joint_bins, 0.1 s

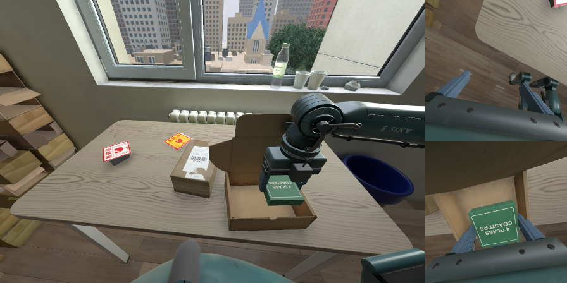R joints 105 64 -95 136 -79 92 -101, 312 -220 124, 0 -1 -100, -12 -99 1, 83. L joints 17 105 -6 103 107 -98 11, 340 490 204, 0 0 -100, 0 -100 0, 110. Torso joints 257. Base. Head -8 38. Camera 115 -12 448, 78 -11 -61, -14 -99 0

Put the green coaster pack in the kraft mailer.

128 126 128 128 128 128 129 169 128 128 128 128 128 128 128 255 128 128 128 128 128 128
